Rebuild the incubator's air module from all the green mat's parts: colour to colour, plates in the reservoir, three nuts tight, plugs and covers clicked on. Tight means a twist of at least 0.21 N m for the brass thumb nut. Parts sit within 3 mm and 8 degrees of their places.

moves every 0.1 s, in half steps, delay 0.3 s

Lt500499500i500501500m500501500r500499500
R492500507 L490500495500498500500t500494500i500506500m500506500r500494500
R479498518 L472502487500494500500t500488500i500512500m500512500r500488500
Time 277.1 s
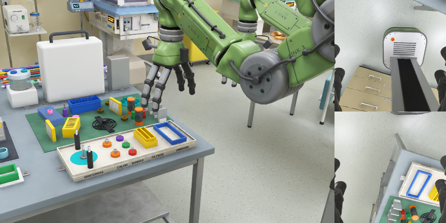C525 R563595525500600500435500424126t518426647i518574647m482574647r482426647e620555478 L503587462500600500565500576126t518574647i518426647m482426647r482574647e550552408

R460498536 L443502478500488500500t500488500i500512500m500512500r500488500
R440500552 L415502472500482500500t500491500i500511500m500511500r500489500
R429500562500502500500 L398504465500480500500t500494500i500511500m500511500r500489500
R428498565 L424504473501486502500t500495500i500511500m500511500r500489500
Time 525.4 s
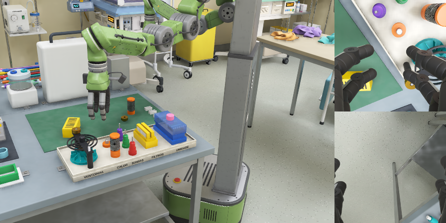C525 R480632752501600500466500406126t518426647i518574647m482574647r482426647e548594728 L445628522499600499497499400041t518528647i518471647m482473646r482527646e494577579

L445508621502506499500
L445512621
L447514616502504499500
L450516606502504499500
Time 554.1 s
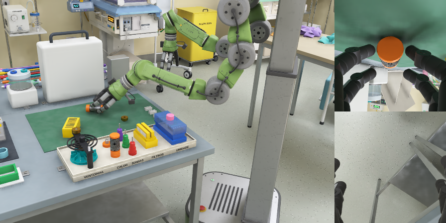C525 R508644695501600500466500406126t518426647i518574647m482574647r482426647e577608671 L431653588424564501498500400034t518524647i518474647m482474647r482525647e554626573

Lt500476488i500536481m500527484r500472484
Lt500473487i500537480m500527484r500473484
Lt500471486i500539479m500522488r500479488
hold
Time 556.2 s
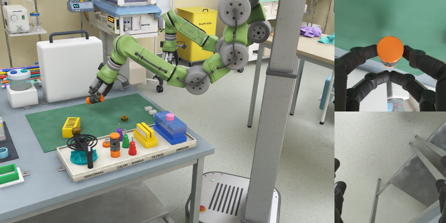C525 R508644695501600500466500406126t518426647i518574647m482574647r482426647e577608671 L431641586453588510464491407024t518520646i518479646m482495641r482505641e531615574

L502490489481544466500
L504494488476544470500
L507496489472544476500
L508500488467544485500
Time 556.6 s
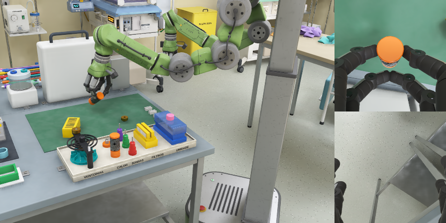C525 R508644695501600500466500406126t518426647i518574647m482574647r482426647e577608671 L432638583482598508434494425024t518520646i518479646m482495641r482505641e515602574

L509504490462544491500
L511508490461544493500
L512512487461544493500
L512516485461544493500
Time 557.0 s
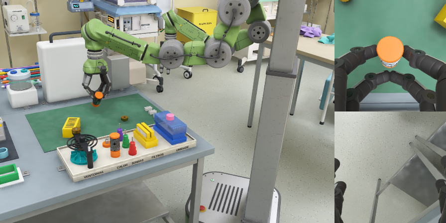C525 R508644695501600500466500406126t518426647i518574647m482574647r482426647e577608671 L433637580500600490412495452024t518520646i518479646m482495641r482505641e508591578

L514518486460544491500
L514520486461544493500
L516522486463542492500
L514520486470534494500
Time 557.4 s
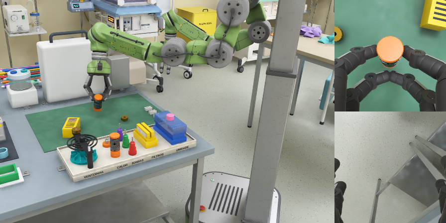C525 R508644695501600500466500406126t518426647i518574647m482574647r482426647e577608671 L435640576497592462401491487024t518520646i518479646m482495641r482505641e511592583

L511516490479524495500
L506510493489514498500
hold
hold
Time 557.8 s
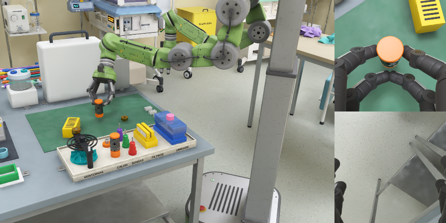C525 R508644695501600500466500406126t518426647i518574647m482574647r482426647e577608671 L437644572487580441402498519024t518520646i518479646m482495641r482505641e519597586

L503498501
hold
hold
L502506499
L502514499497500499500
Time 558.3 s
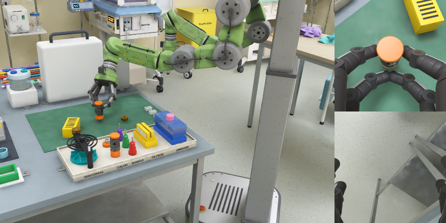C525 R508644695501600500466500406126t518426647i518574647m482574647r482426647e577608671 L437646572484577438403500525024t518520646i518479646m482495641r482505641e521599586

L502514499
L500510500
L502506499
L502502499
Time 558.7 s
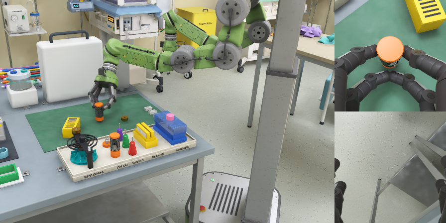C525 R508644695501600500466500406126t518426647i518574647m482574647r482426647e577608671 L438648572484576437403501525024t518520646i518479646m482495641r482505641e521599586

hold
hold
hold
L503500501t500485494i500521492m500511494r500489494
